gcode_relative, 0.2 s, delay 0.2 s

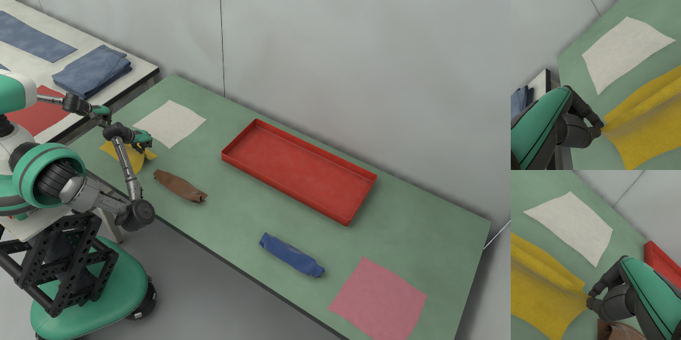R 441 -98 88, 1 -1 -100, 100 1 1, 0, tips 15 38 124, 17 51 125, 6 45 63, -10 43 56, -22 42 51. L 447 127 86, -1 -1 -100, -100 1 1, 0, tips 9 -43 123, 17 -50 125, 6 -45 62, -10 -43 56, -22 -42 51. Base. Camera -229 -1110 1274, 55 36 -76, 57 -82 3

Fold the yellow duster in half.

T1 G91 G1 X13.4 Y-0.9 Z16.8 A-0.2 B-0.8 C0.0 S0.6
T2 G91 G1 X14.3 Y-0.6 Z15.2 A0.1 B-0.6 C0.0 S0.1
